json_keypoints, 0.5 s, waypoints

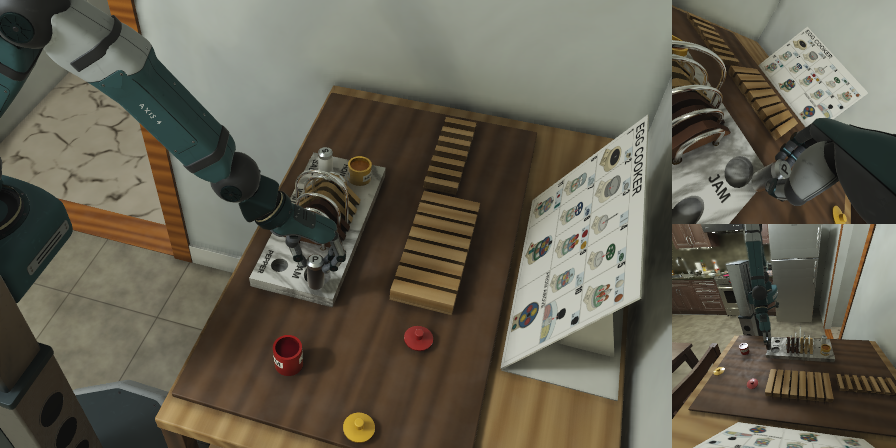R 213 -517 114, -2 -1 -100, 28 -96 1, 24, tips 15 27 124, 21 66 125, 4 66 125. Base. Camera -528 -807 1066, 64 22 -73, 32 -95 0
{"arm": {"points": [214.8, -515.1, 233.5, 206.6, -495.4, 113.4, 219.1, -537.8, 113.7], "thumb": [15.2, 27.0, 124.1], "index": [21.4, 66.4, 124.9], "middle": [3.9, 65.9, 125.4]}, "base": [0.0, 0.0, 0.000]}

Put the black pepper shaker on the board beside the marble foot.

{"arm": {"points": [245.1, -438.2, 225.8, 239.3, -424.0, 105.9, 249.9, -451.7, 105.8], "thumb": [15.2, 32.2, 123.0], "index": [21.0, 64.5, 125.0], "middle": [4.1, 63.4, 124.7]}}
